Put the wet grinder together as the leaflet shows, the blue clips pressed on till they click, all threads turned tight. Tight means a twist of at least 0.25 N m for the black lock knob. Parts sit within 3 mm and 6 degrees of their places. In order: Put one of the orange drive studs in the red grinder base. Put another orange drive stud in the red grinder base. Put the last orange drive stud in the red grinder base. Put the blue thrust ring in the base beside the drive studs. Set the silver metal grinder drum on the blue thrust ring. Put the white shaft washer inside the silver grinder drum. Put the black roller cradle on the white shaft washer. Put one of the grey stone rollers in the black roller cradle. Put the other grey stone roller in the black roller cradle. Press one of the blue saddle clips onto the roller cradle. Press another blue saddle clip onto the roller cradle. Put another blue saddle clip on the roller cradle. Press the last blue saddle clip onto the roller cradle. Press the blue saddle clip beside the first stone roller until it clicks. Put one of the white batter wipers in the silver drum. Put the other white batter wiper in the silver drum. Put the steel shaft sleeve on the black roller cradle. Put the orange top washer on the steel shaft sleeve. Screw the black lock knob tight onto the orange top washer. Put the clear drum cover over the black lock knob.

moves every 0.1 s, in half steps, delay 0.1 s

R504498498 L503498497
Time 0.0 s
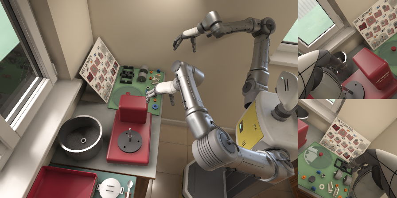C549 R572675508500600500402500518104t509490633i525612635m507613635r489613631e684636520 L533684409500600500598500482103t509510633i525388635m506387635r489387631e564630316

R503496497 L503496497
R503488497e498488499 L503490497e497494503
R504478498e498478499 L503480497e497484503
R504470498e497470500 L503470497e497474503
R505464497e497462500 L503462497e497466503
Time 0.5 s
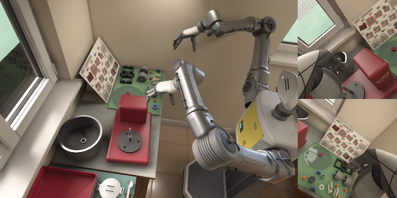C549 R572672508500600499402500518104t509490633i525612635m507613635r489613631e684634519 L533682409500600500598500482103t509510633i525388635m506387635r489387631e564628316

R503454497e497454497 L501454498e497458503
R503446497e495450496 L501448498e500456503
R503446497e497450495 L503446497e500458503
R504452498e498454496 L503452497e499460502
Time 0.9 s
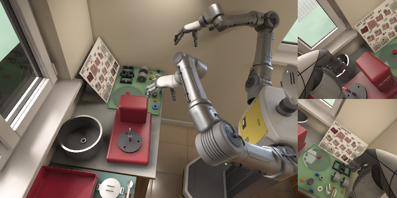C549 R572663508500600499402500518104t509490633i525612635m507613635r489613631e684626519 L533673409500600500598500482103t509510633i525388635m506387635r489387631e564619317

R504456498e498456499 L503456497e499460502
R504456498e497456500 L503458497e497460503
R503454497e497454500 L501456498e497458503
R504454495e497452497 L501454498e497458503
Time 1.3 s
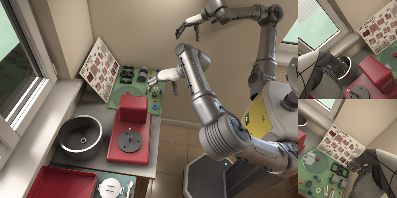C549 R572654508500600499402500518104t509490633i525612635m507613635r489613631e684616519 L533663409500600500598500482103t509510633i525388635m506387635r489387631e564610316

R504456495e498454499 L503456497e497460503
R505456497e498454499 L504454495e499460502
R504456498e497456500 L503456497e499460502
R504454498e497454497 L503454497e497460503
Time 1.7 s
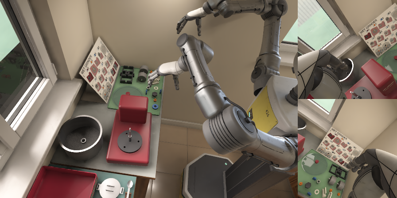C549 R572645508500600499402500518104t509490633i525612635m507613635r489613631e684607519 L533654409500600500598500482103t509510633i525388635m506387635r489387631e564601316

R503456497e497454497 L503456497e497460503
R503454497e497454497 L503456497e499460502
R503456497e496456499 L503458497e497460503
R504454498e498454499 L501456496e497460503
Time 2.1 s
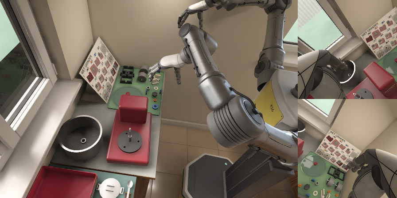C549 R572636508500600499402500518104t509490633i525612635m507613635r489613631e684598519 L533645409500600500598500482103t509510633i525388635m506387635r489387631e564592316

R505456497e498454499 L503454497e497458503
R505456497e498454499 L503454497e497458503
R503456497e497454500 L503456497e497458503
R503454497e496452499 L503456497e497458503
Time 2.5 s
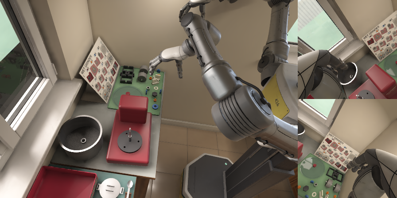C549 R572627508500600499402500518104t509490633i525612635m507613635r489613631e684589519 L533636409500600500598500482103t509510633i525388635m506387635r489387631e564583316

R504452498e497452497 L501452498e497458503
R505454497e498454499 L503454497e497458503
R505454497e498454499 L503456497e497458503
R505454497e497452497 L503456497e497458503
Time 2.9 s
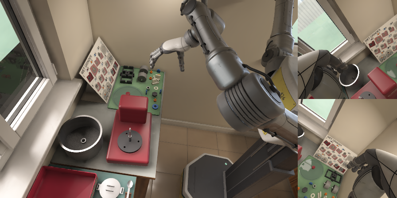C549 R572617508500600499402500518104t509490633i525612635m507613635r489613631e684580519 L533626409500600500598500482103t509510633i525388635m506387635r489387631e564574316

R503458497e496454499 L503458497e497460503
R503468497e496460502 L503466497e496464502
R504478498e497472503 L501478496e496476502
R504486498e497484500 L501486496e497488503
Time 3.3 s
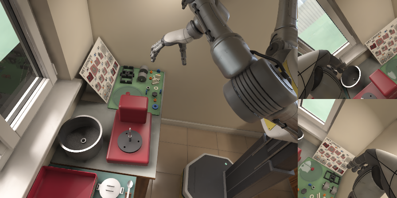C549 R572609508500600499402500518104t509490633i525612635m507613635r489613631e684571519 L533618409500600500598500482103t509510633i525388635m506387635r489387631e564565316

L503494497
hold
hold
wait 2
L509502502505500497500
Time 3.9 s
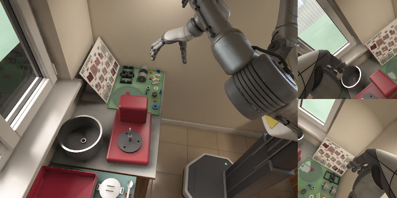C549 R572608508500600499402500518104t509490633i525612635m507613635r489613631e684570520 L533617409500600500598500482103t509510633i525388635m506387635r489387631e564563316

L520512514513500487500
L534524528520498478500
L548530539531496468500e478538498
L564530549540494457500e475548493
